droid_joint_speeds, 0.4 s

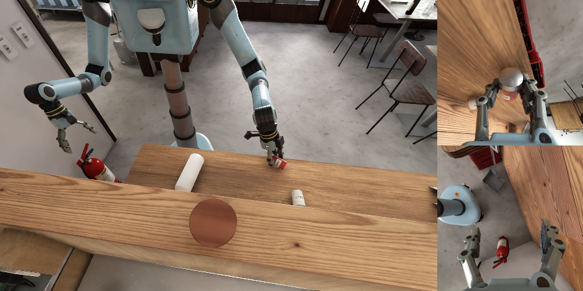R joints 22 10 95 24 -106 115, 511 -248 1020, 17 23 -96, 94 -34 8, 104. L joints 16 36 82 15 -88 59, 477 566 984, 16 35 -92, -91 42 0, 38. Torso joints 625. Camera 952 404 1680, -60 -9 -79, -14 99 -1

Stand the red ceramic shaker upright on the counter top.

[0.00, 0.00, 0.00, 0.00, 0.00, 0.00, 0.00, 0.16, 0.21, 0.29, 0.27, -0.45, 0.04, 0.67, 0.000]
